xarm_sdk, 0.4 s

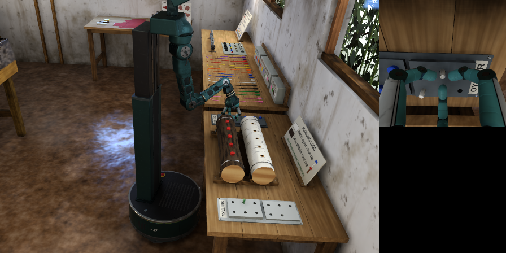R 384 194 41, 0 0 -100, -96 29 0, 26, tips 0 -21 137, 18 10 137, -18 11 136. Base. Camera 475 -1667 1063, -16 84 -51, 98 22 5
arm.set_servo_cartesian([384.1, 194.3, 41.1, 179.8, 0.0, -107.0])
arm.set_gripper_position(148)
arm.move_thumb(0.0, -21.5, 136.7)
arm.move_index(18.0, 10.4, 136.7)
arm.move_middle(-18.3, 10.6, 136.1)
base.move(0.0, 0.0, 0.0)

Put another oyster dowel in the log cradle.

arm.set_servo_cartesian([384.8, 194.0, 23.5, 180.2, 0.2, -107.5])
arm.set_gripper_position(149)
arm.move_thumb(0.0, -21.4, 136.7)
arm.move_index(18.0, 10.8, 136.8)
arm.move_middle(-18.0, 9.9, 136.0)
